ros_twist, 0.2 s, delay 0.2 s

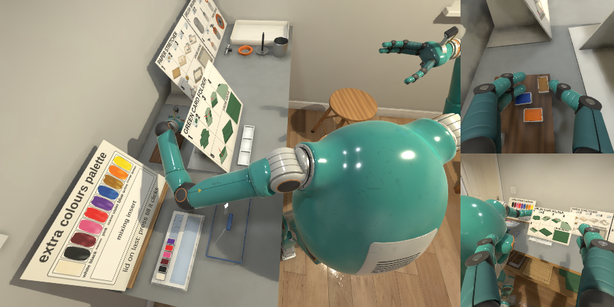R 292 -198 388, 3 99 -11, 99 -1 12, 126, tips 0 -75 146, 12 74 147, -12 74 147. L 547 560 39, 74 -20 -64, -39 -90 -17, 37, tips 0 28 145, 12 -26 147, -12 -27 146. Base. Camera -211 409 847, 54 -5 -84, -19 -98 -7

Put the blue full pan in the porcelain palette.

right_twist: {linear: {x: 0.000, y: 0.000, z: 0.000}, angular: {x: 0.00, y: 0.00, z: 0.00}}
right_gripper: {position: 0.126}
right_thumb: {thumb_x: 0.000, thumb_y: 0.000, thumb_z: 0.000}
right_index: {index_x: 0.000, index_y: 0.000, index_z: 0.000}
right_middle: {middle_x: 0.000, middle_y: 0.000, middle_z: 0.000}
left_twist: {linear: {x: -0.017, y: 0.047, z: 0.006}, angular: {x: 0.00, y: 0.00, z: 0.00}}
left_gripper: {position: 0.037}
left_thumb: {thumb_x: 0.000, thumb_y: 0.000, thumb_z: 0.000}
left_index: {index_x: 0.000, index_y: 0.000, index_z: 0.000}
left_middle: {middle_x: 0.000, middle_y: 0.000, middle_z: 0.000}
cmd_vel: {linear: {x: 0.000, y: 0.000}, angular: {z: 0.00}}
